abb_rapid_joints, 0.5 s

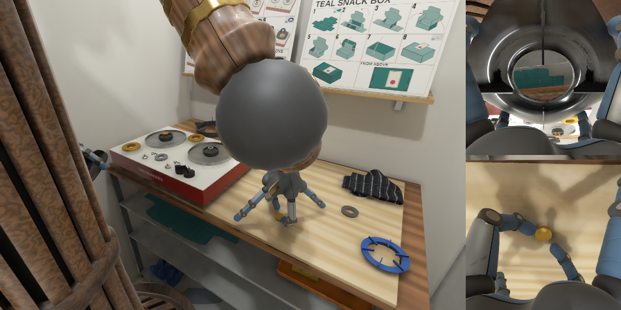R joints -42 -50 47 105 37 -70 -25, 224 -551 828, 0 0 -100, 95 31 0, 41, tips 0 -31 163, 144 0 159, 0 30 163, -146 0 158. L joints -5 -49 -6 138 0 -80 -71, 218 165 945, 14 -10 -98, -17 98 -12, 195, tips 0 126 167, 127 0 167, 0 -127 168, -127 0 167. Torso joints 616. Base. Camera -374 -473 1362, 88 11 -47, 12 -99 -1
T_ROB_R: MoveAbsJ [-41.5,-50.3,46.6,104.9,36.6,-70.0,-25.3], vmax, fine, tool0;
T_ROB_R: g_MoveTo 41.4;
T_ROB_R: Set_thumb [0.0,-30.5,162.9];
T_ROB_R: Set_index [144.0,-0.1,159.5];
T_ROB_R: Set_middle [0.3,30.5,162.7];
T_ROB_R: Set_ring [-145.7,-0.3,157.8];
T_ROB_L: MoveAbsJ [-5.0,-48.7,-6.2,138.1,-0.1,-80.5,-71.0], vmax, fine, tool0;
T_ROB_L: g_MoveTo 195.4;
T_ROB_L: Set_thumb [0.0,126.4,167.2];
T_ROB_L: Set_index [126.6,0.3,167.4];
T_ROB_L: Set_middle [0.1,-126.8,167.5];
T_ROB_L: Set_ring [-126.8,0.3,167.5];
Set_torso [615.8];
Set_base [0.0,0.0,0.0];

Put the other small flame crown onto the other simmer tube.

T_ROB_R: MoveAbsJ [-41.8,-49.5,46.2,102.9,36.0,-68.7,-25.7], vmax, fine, tool0;
T_ROB_R: Set_thumb [0.0,-30.6,162.9];
T_ROB_R: Set_index [146.0,-0.1,157.6];
T_ROB_R: Set_middle [0.3,30.3,162.7];
T_ROB_R: Set_ring [-145.7,-0.3,157.9];
T_ROB_L: MoveAbsJ [-5.0,-48.8,-6.2,138.2,-0.1,-80.6,-71.0], vmax, fine, tool0;
T_ROB_L: Set_thumb [-6.0,84.4,178.2];
T_ROB_L: Set_index [59.5,-0.8,180.4];
T_ROB_L: Set_middle [1.1,-60.9,180.5];
T_ROB_L: Set_ring [-64.3,0.2,179.5];
Set_base [0.1,0.2,0.0];
